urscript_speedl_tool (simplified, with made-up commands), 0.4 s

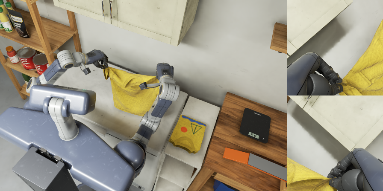R 119 782 772, 0 85 53, -2 -53 85, 0, tips 13 42 124, 22 50 126, 2 49 125, -13 47 121, -27 49 109. L -163 846 889, 32 91 28, -67 42 -61, 0, tips 15 -37 126, 21 -52 126, 5 -52 125, -13 -47 122, -28 -49 109. Base. Camera 1211, 4 77 63, 100 -5 0

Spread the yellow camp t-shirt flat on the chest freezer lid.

right: speedl(in_tool([0.013, 0.005, -0.108, -0.09, -0.03, 0.06]), a=5)
right: rq_move(255)
right: set_thumb([0.000, 0.000, 0.000])
right: set_index([0.000, 0.000, 0.000])
right: set_middle([0.000, 0.000, 0.000])
right: set_ring([0.000, 0.000, 0.000])
right: set_little([0.000, 0.000, 0.000])
left: speedl(in_tool([-0.016, -0.039, -0.118, 0.20, 0.01, 0.02]), a=5)
left: rq_move(255)
left: set_thumb([0.000, 0.000, 0.000])
left: set_index([0.000, 0.000, 0.000])
left: set_middle([0.000, 0.000, 0.000])
left: set_ring([0.000, 0.000, 0.000])
left: set_little([0.000, 0.000, 0.000])
set_base([0.000, 0.000, 0.000])
